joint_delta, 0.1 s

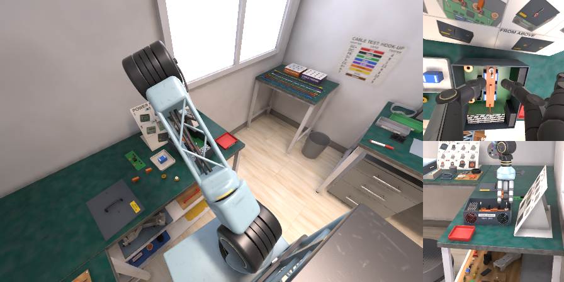R joints -11 45 -27 91 19 48 55, 791 -116 131, 1 -8 -100, 22 -97 8, 31, tips 0 -28 176, 30 125 157, 0 26 178, -30 122 159. Torso joints 480. Camera 7 160 861, 57 -38 -73, -55 -84 0

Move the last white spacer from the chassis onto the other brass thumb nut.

R501507503501503491501501t500500500i500500500m500500500r500503497
